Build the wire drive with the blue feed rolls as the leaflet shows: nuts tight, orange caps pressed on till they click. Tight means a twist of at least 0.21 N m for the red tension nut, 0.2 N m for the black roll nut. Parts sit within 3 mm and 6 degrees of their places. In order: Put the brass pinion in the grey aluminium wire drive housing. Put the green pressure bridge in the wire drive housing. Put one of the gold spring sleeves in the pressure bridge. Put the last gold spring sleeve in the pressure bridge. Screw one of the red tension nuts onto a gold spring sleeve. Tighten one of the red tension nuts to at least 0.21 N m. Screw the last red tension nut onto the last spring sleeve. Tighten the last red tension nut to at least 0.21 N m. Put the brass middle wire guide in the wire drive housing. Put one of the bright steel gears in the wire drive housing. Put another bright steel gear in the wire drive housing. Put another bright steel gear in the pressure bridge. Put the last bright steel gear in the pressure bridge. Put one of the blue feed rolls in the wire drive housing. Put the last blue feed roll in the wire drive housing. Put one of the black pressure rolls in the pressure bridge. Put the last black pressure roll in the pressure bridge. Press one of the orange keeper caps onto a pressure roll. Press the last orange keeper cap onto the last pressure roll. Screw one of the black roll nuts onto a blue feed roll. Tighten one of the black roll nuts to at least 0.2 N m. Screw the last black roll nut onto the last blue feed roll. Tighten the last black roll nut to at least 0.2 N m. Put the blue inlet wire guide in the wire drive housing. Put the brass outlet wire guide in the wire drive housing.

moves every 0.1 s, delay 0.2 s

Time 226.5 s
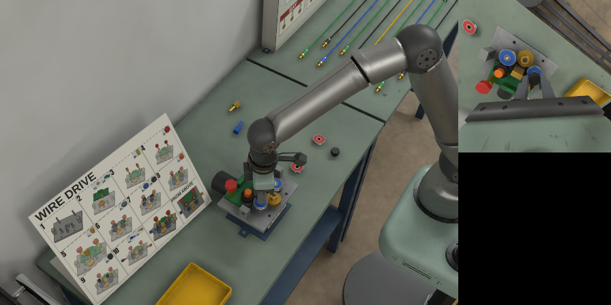C551 R516775433500600500504500400024e593675457

R500504500
R500504500
R500504500
R500504500
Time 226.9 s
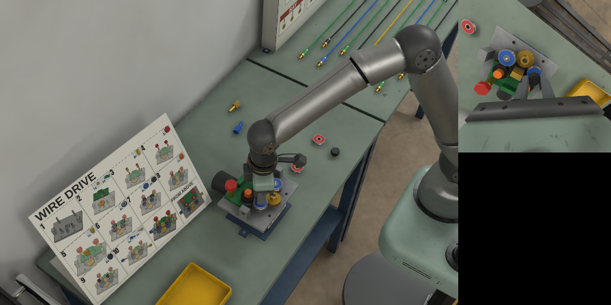C551 R516776433500600500504500400024e593676457

hold
hold
R500503500500525500500
R500503500500550500500
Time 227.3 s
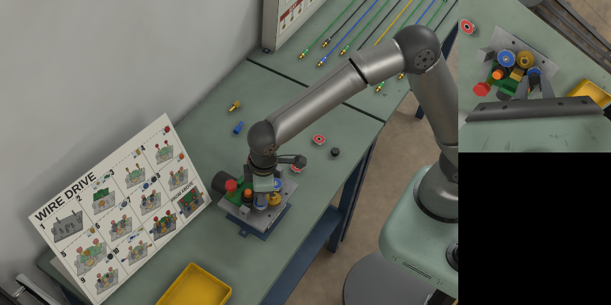C551 R516777433500600500504500400024e592676457

R500503500501558500500
R500503500501558500500
R500503500500559500500
R500503500500559500500
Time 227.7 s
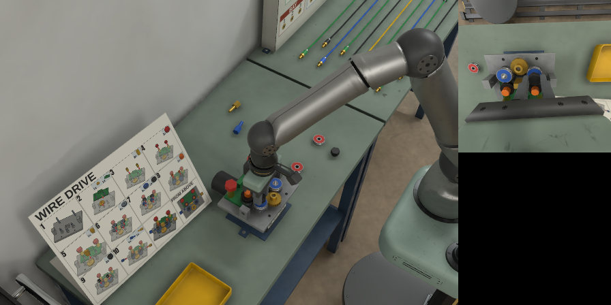C551 R516777433500600500438500421024e593675453

R500503500500559500500
R500503500500559500500
R500503500500559500500e501500484
R500503500500560500500
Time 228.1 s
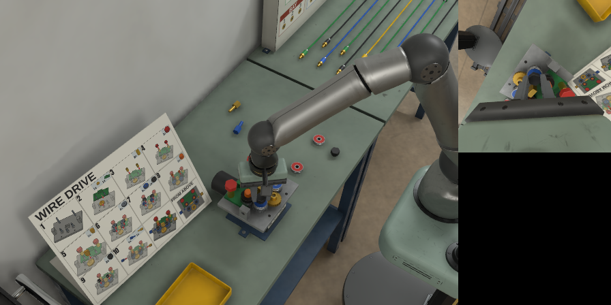C551 R516777433500600500400500499024e594674448

R500503500500559500500
R500503500500559500500
R500503500500559500500
R500503500500559500500
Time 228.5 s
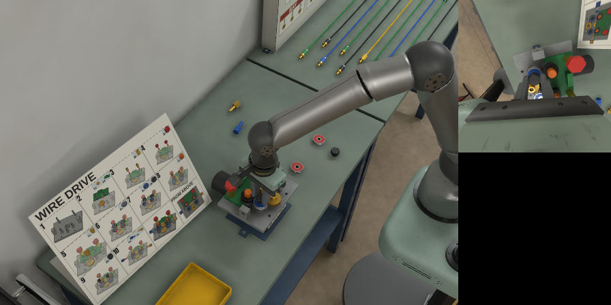C551 R516777433500600500437500578024e595674442

R500503500500559500500
R500502500500559500500
R500502500500559500500
R500502500500560500500e500502484
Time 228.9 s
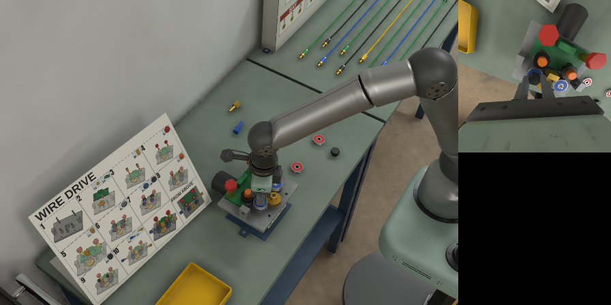C551 R516777433500600500521500598024e595674437

R500502500500559500500
R500502500500559500500
R500502500500559500500
R500502500500560500500
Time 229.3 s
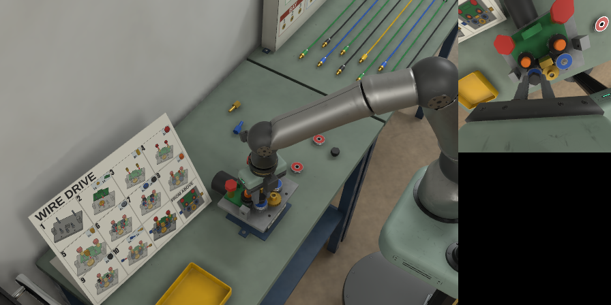C551 R516777433500600500590500544024e595675431

R500502500500559500500
R500502500500559500500
R500502500500559500500e500506481
R500502500500559500500
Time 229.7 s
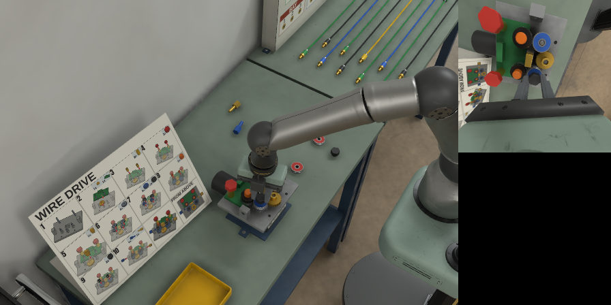C551 R516777433500600500590500457024e596676426

R500502500500559500500
R500502500500555500500
R500502500500535500500
hold
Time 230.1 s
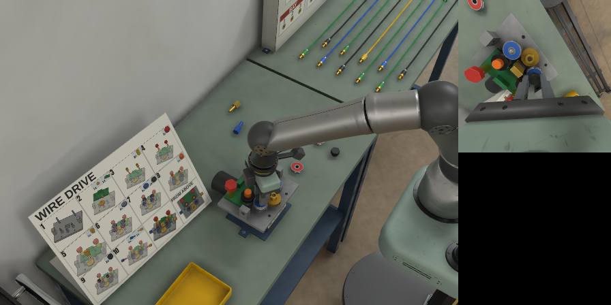C551 R516777433500600500524500403024e596678418

hold
R500502500500501500500
hold
hold
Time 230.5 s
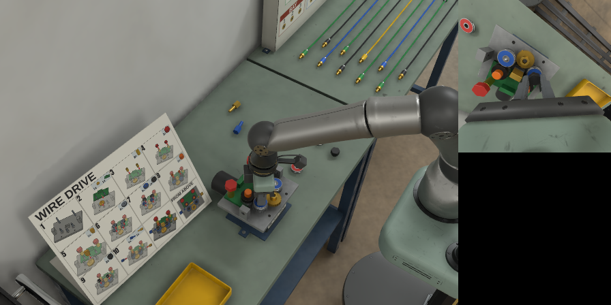C551 R516777433500600500504500400024e596679415

R500500500
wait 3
R500500500500500500510
R500500500500500500509
R500500500500498500500
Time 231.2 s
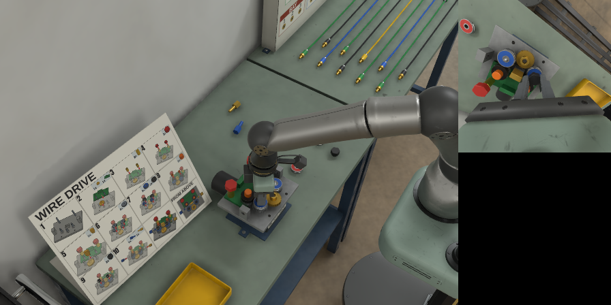C551 R516777433500600500504500400024e596679415

R500501500500480500500
R500502500500457500500
R500502500500445500500
R499501500500442500500
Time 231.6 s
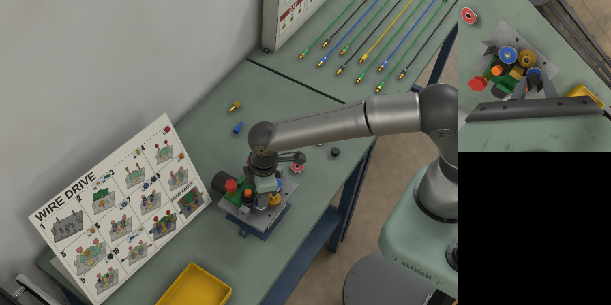C551 R516777433500600500526500403033e596679417

R500499500500441500500
R500499500500442500500
R500500500500442500500
R500500500500441500500
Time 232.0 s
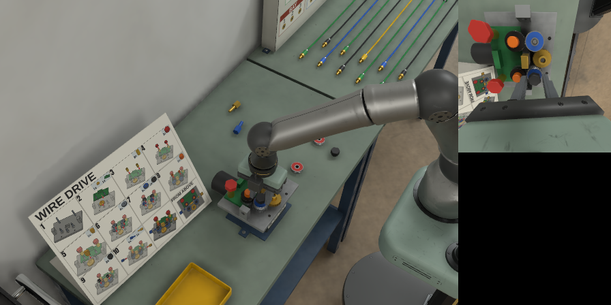C551 R516777433500600500591500459033e596676424

R500499500500442500500
R500500500500442500500
R500500500500442500500e499499510
R500500500500442499500
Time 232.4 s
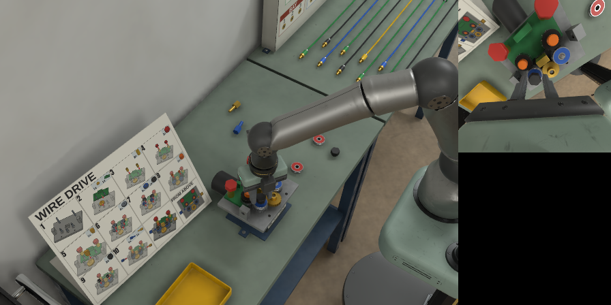C551 R516777433500600500589500546033e596675431

R500500500500442499500
R500500500500442500500
R499499500500442500500
R500499500500442500500
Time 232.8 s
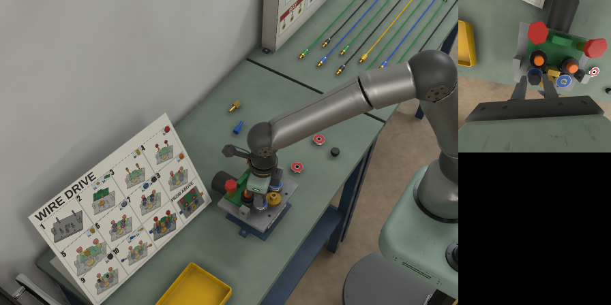C551 R516777433500600500519500598033e595675436

R500500500500442500500
R500500500500441500500
R500500500500441500500
R500500500500442500500e499500509
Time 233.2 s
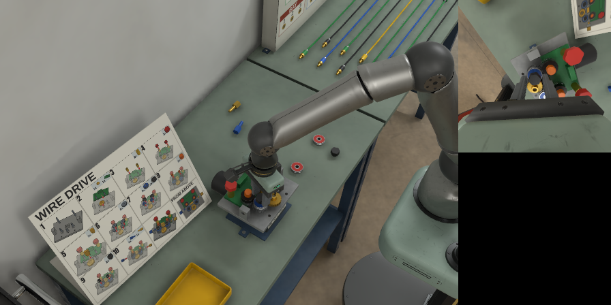C551 R516777433500600500435500576033e595674441

R500500500500442500500
R500500500500442499500
R500500501500442500500
R500500500500442500500
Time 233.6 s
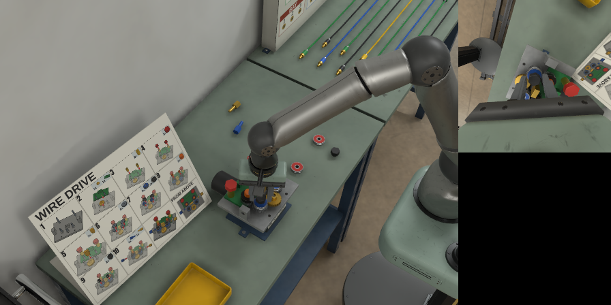C551 R516777433500600500400500497033e594674446

R500499500500442500500
R500499500500442500500
R500500500500441500500e499502510
R500501500500443500467
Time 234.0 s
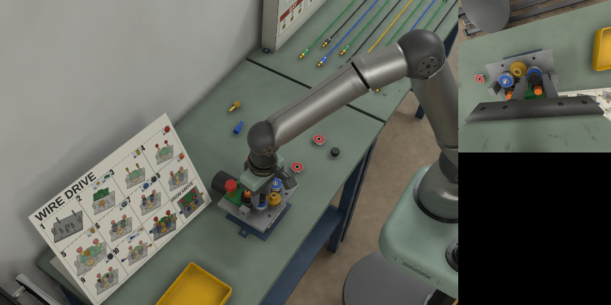C551 R516777433500600500440500420033e593675452

R500500500500462500500
R500500500500486500500
hold
R500500500499502500500
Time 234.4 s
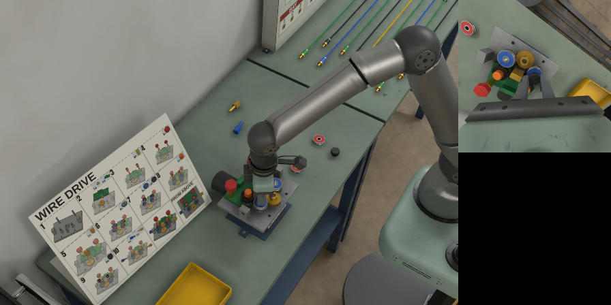C551 R516777433500600500503500400024e593676456

R500500500499520500500
R500500500500544500500
R500500500500556500500
R500500500500558500500
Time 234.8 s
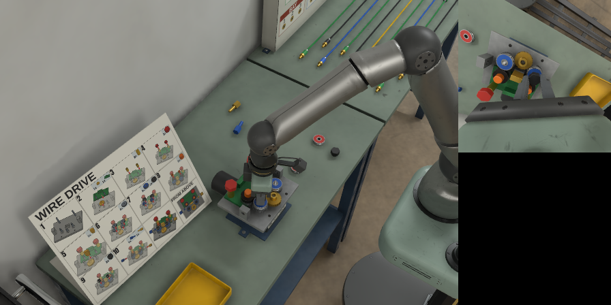C551 R516777433500600500482500402024e593676456

R500500500500558500500
R500500500500558500500
R500500500500558500500
R500500500500559500500
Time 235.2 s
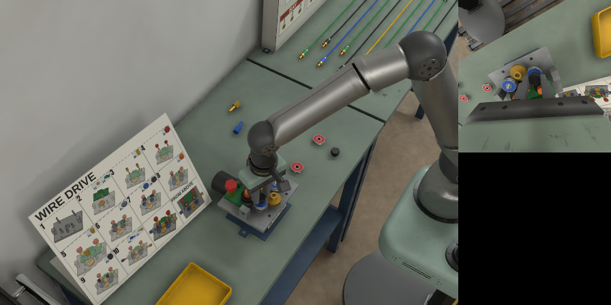C551 R516777433500600500412500452024e594675451

R500500500500559500500
R500500500500558500500e501499485
R500500500500558500500
R500500500500558500500
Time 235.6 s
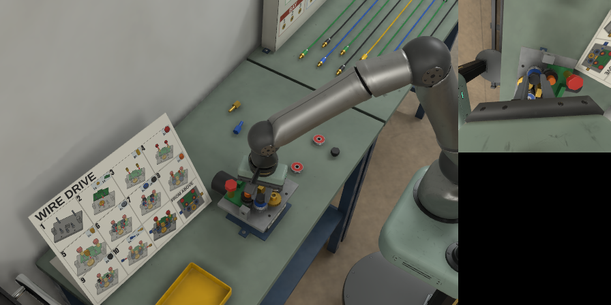C551 R516777433500600500408500540024e594674446

R500500500500558500500
R500500500500558500500
R500500500500558500500
R500499500500559500500
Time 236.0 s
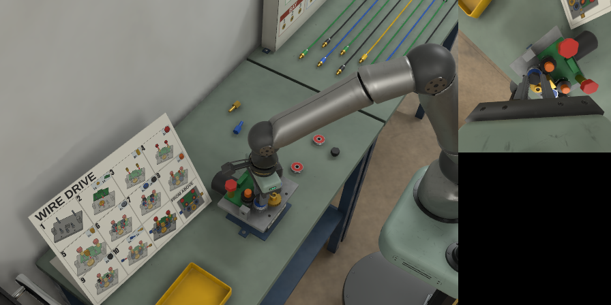C551 R516777433500600500473500596024e595674440

R500499500500558500500
R500499500500558500500
R500499500500558500500e501502485
R500499500500559500500
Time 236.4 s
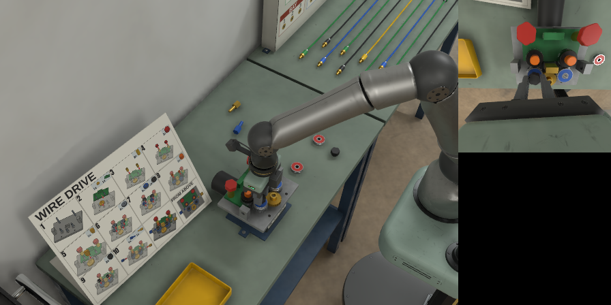C551 R516777433500600500559500581024e595674435

R500499500500559500500
R500499500500558500500
R500499500500558500500
R500499500500558500500
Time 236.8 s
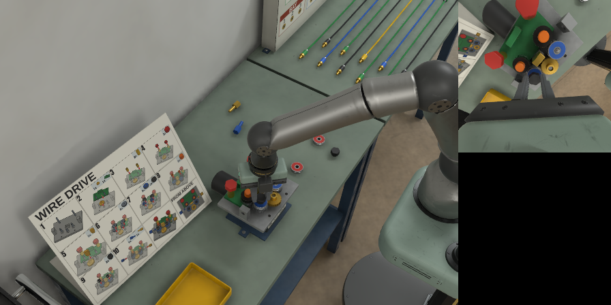C551 R516777433500600500600500504024e596675429

R500499500500558500500
R500499500500559500500e501505481
R500499500500559500500
R500499500500556500500
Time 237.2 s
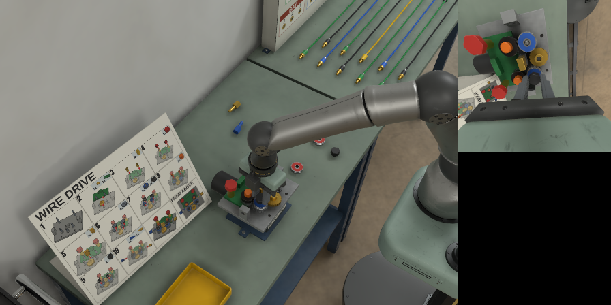C551 R516777433500600500566500425024e596677423

R500499500500538500500
R500499500500515500500
hold
hold
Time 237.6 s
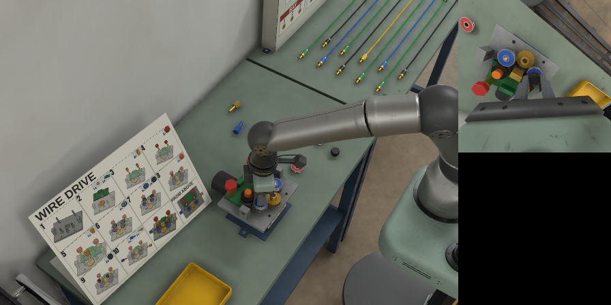C551 R516777433500600500504500400024e596679416

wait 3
R500498500
hold
hold
R500498500500500500510
R500498500500500500509
hold
hold
